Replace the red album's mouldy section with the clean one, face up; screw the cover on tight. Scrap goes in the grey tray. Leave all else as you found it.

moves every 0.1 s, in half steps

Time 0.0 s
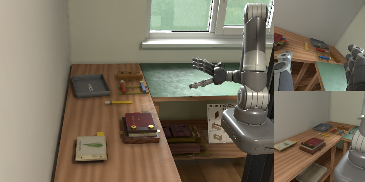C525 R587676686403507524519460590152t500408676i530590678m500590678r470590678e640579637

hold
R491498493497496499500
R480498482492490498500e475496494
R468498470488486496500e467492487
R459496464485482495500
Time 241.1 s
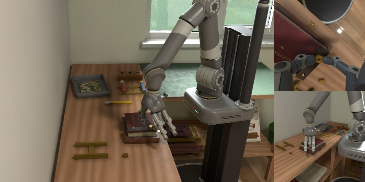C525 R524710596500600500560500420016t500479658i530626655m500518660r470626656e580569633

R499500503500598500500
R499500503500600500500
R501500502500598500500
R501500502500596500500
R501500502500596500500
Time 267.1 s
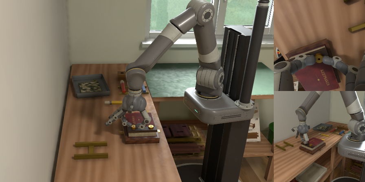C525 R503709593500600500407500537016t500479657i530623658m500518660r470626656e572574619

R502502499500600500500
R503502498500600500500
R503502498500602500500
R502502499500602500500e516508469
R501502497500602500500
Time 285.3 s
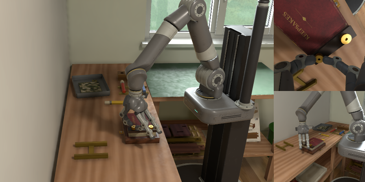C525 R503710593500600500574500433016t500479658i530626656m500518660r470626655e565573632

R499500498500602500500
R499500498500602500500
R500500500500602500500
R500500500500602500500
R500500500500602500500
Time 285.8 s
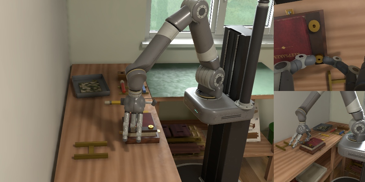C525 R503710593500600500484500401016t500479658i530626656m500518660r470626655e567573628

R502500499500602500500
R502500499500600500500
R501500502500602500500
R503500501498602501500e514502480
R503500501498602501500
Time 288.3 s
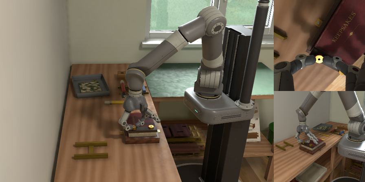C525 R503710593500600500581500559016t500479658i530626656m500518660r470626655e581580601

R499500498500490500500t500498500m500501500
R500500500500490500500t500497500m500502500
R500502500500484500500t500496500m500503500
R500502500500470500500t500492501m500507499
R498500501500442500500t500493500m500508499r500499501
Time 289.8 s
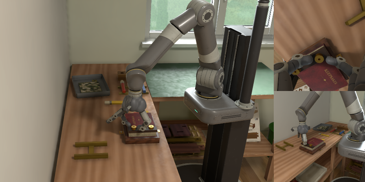C525 R503710593500600500407500538033t500471658i530625657m500527660r470625657e572574618

R500500500500402500500
R501500502500402500500
R501500502500402500500
R500500500500402500500
R500500500500402500500
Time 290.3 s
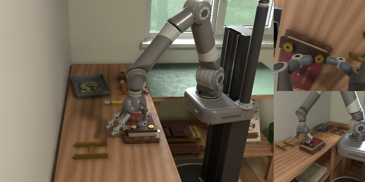C525 R503710593500600500416500446033t500471658i530625657m500527660r470625657e569573624

R500500500500402500500
R500500500502402499500
R500500500502402499500e495500508
R500500500500402500500
R500500500500402500500
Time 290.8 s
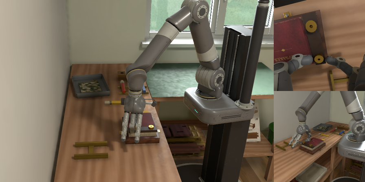C525 R503710593500600500496500400033t500471658i530625657m500527660r470625657e567573627

R499500503500402500500
R498500501500402500500
R500498500500402500500
R500500500500402500500
R500500500500402500500
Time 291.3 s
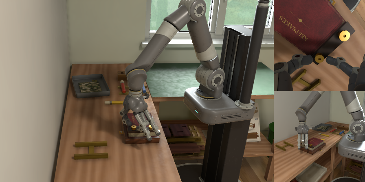C525 R503710593500600500580500440033t500471658i530625657m500527660r470625657e565573632

R500500500500402500500
R500500500500408500500
R500500500500444500500
R500500500500482500500
hold
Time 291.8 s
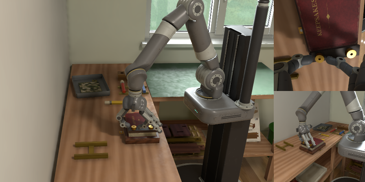C525 R503710593500600500599500490033t500471658i530625657m500527660r470625657e563573634

hold
Rt500505500m500495500
hold
Rm500495500
Rt500503500m500495500
Rt500503500m500495500
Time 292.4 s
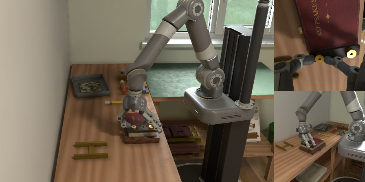C525 R503710593500600500599500489023t500475658i530625657m500521660r470625657e563573634

Rm500499500
Rt500504500m500501500
Rt500504500
Rt500499499m500498499
Rt500505496i500498502m500486493r500496503
Rt500512492i500495505m500476486r500493506
Rt500517489i500491508m500470481r500493506
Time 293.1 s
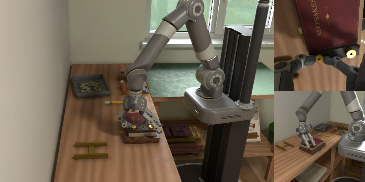C525 R503710593500600500599500489017t500479657i530623659m500519659r470622659e563574634

Ri500491507m500472483r500492506
Rt500518490i500492506m500471482r500492506
Ri500492506r500492506
Ri500492505r500492505
Ri500492505r500492505
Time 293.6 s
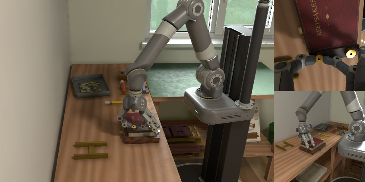C525 R503710593500600500599500489016t500479657i530613667m500519660r470610668e563573634

Ri500514488r500516488
Ri500516487r500516488
Ri500516487r500516487
Ri500506494r500507494
Ri500501500
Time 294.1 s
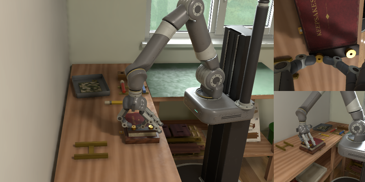C525 R503710593500600500599500489016t500479658i530628654m500519660r470625657e563573634

Ri500498502
hold
hold
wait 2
R500500500500544500500
R500500500500588500500
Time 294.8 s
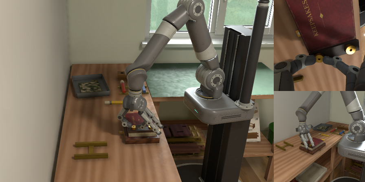C525 R503710593500600500594500466016t500479658i530626656m500519660r470626655e563573634

R500500500500602500500e511500479
R500500500500602500500
R500500500500602500500
R500500500500602500500
R500500500500602500500
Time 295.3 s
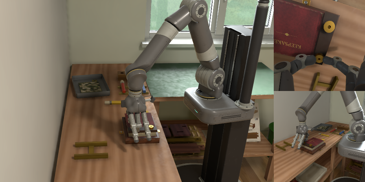C525 R503710593500600501523501403016t500479658i530626656m500519660r470626655e566573629

R500500500500600500500
R500500500498600501500
R500500500498602501500
R502500499500602500500
R502500499500602500500
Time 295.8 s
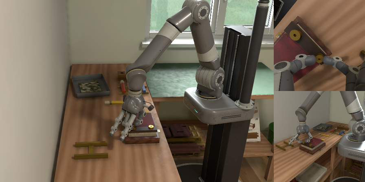C525 R503710593500600500431500427016t500479658i530626656m500519660r470626655e568574625

R502500499500602500500e511502479
R502500499500600500500
R502500499498600501500
R502500499498602501500
R502500499500602500500
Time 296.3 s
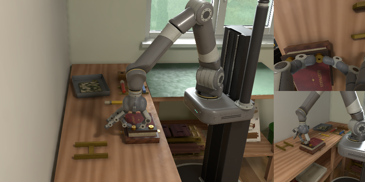C525 R503710593500600500402500518016t500479658i530626656m500519660r470626655e571574621

R500500500500600500500
R500500500500602500500
R502500499500602500500e514506473
R502500499500600500500
R500500500500602500500
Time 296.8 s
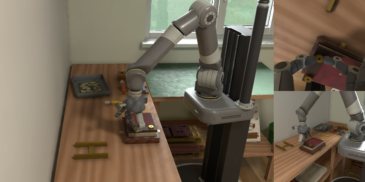C525 R503710593500600500460500592016t500479658i530626656m500519660r470626655e574575615

R500500500500602500500
R500500500500602500500
R500500500500602500500
R500500500500602500500
R500500500500602500500e518518456
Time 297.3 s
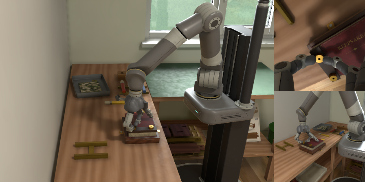C525 R503710593500600500555501583015t500479658i530626656m500518660r470626655e578577607

R500502500499594498500
R500502500500558500500
hold
hold
hold
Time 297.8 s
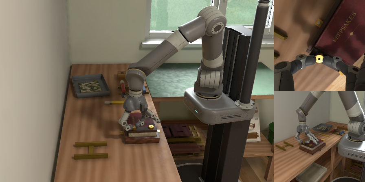C525 R503710593499600500581501559015t500480657i530626656m500518660r470626655e581580601

R500500500501538497500
R500502500501578497500
R500502500500588500500
R501502502500584500500e527538440
R500502500500554500500
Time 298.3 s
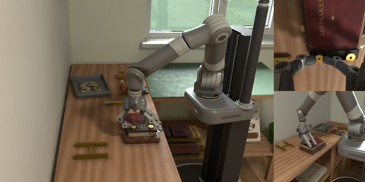C525 R503710593500600500600500497015t500480657i530626656m500518660r470626655e585586591

hold
hold
Rt500514492m500476486e502506492
Rt500506497m500490495
Rt500499500m500500501e505510485
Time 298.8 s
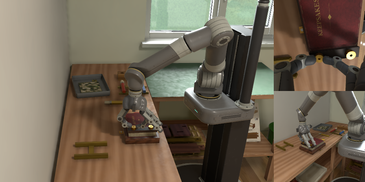C525 R503710593500600500600500494016t500479658i530626656m500519660r470626655e587588588

Rt500498500m500502500
R502502499t500496500m500503500
Rt500495500m500504499
Rt500488501m500511499r500499501
Rt500483504m500518506
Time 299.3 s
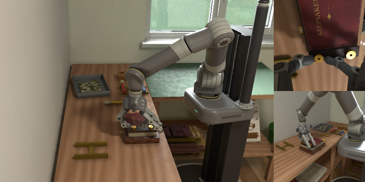C525 R503710593500600500600500493032t500471658i530626656m500527660r470626656e587589586

R499500503t500482513i500499501m500519517
Rt500473517m500525517r500499501
Rt500472514m500535514
Rt500470507m500550508
Rt500472502m500561503
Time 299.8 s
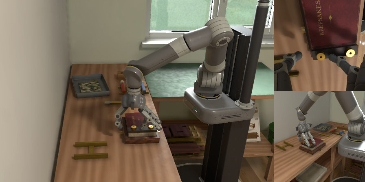C525 R502707593501600500600499493083t500433676i530625657m500539675r470625657e587588587

R510522501501500502500t500471500m500572495
R512528497t500482500m500566492
Rm500552487
Rt500496500m500542484
Rt500496500m500540483
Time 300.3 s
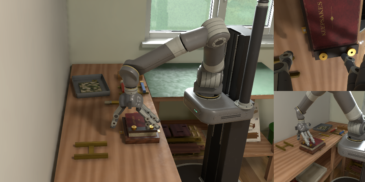C525 R500706593504600499600496492145t500410676i530625657m500578683r470625657e584589587

Rm500540481
Rm500541479
Rm500542477
Rm500543475e534504487
Rt500501500m500545473
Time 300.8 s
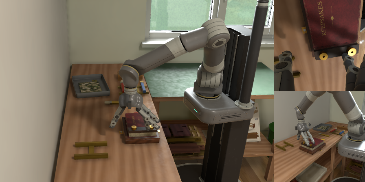C525 R500707593504600499600496492150t500407676i530625657m500580683r470625657e584589586

Rm500546472e536508486
R527522498m500547470
R527506498m500547471
R527484498m500548471
R518454506
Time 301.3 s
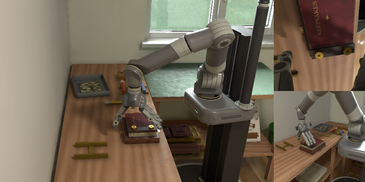C525 R504704592502600500600498492152t500408676i530625657m500624657r470625657e588589586

R499436510501494509500m500484511e542486507
R488440531502482511500m500468522e536484513
R484444554505470516500m500467521e528468539
R478450576508462521500e524458556
R473458584511458522500e525458562
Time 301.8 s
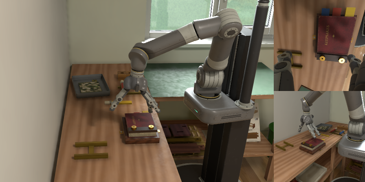C525 R499688606487599502598513518152t500407676i530625657m500593677r470625657e597581596

R473462584513456522500
R474462588516456523500m500498501
R475460587518458522500
R475460587520458521500e526476554
R473462586522460522500
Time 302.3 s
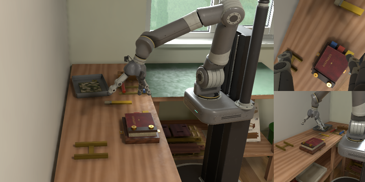C525 R491677630465593506577525558152t500408676i530625657m500590678r470625657e604572613

R474462588522460522500e522494522
R476460584524460521500e519500500
R474460585527462521500e514502496
R474460588529464520500e508500502
R475460587530464519500e504496511
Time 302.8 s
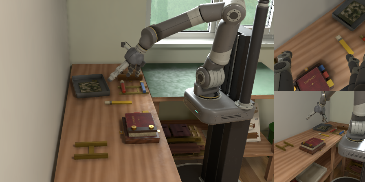C525 R483666655444583510544519588152t500408676i530625657m500590678r470625657e608571618

R476462584530466519500e500492519
R476464580532468518500e498492527
R479472566527476514500e499492529
R485478549521482511500e498494524
R493488527511490507500e501496513
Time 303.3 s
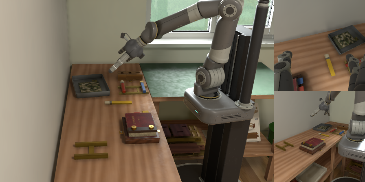C525 R477658673431572513519501598152t500408676i530625657m500590678r470625657e607568625

R499496510505498504500
hold
hold
hold
hold
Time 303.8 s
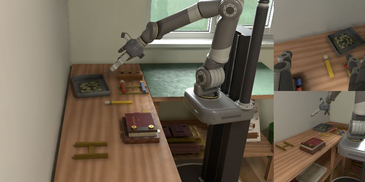C525 R477658673430571513519501598152t500408676i530625657m500590678r470625657e607568626

hold
hold
hold
hold
hold
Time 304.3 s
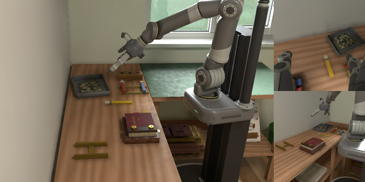C525 R478658673430571513519501598152t500408676i530625657m500590678r470625657e607568626

done
